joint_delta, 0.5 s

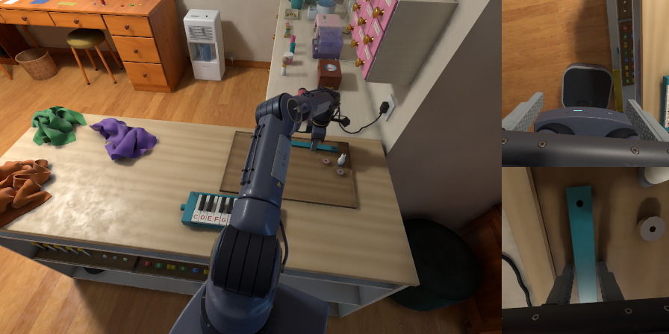R joints 80 60 -43 41 42 68 61, 19 -809 802, 0 -1 -100, -19 98 -1, 32. L joints -37 18 3 86 -16 89 42, 374 43 1175, 0 0 -100, 0 -100 0, 110. Torso joints 528. Base. Head -68 52. Camera -1 -73 1535, 23 -57 -79, -93 -37 0

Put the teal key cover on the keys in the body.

R492471495516491515498468 L500500500501500500499500 B500500500
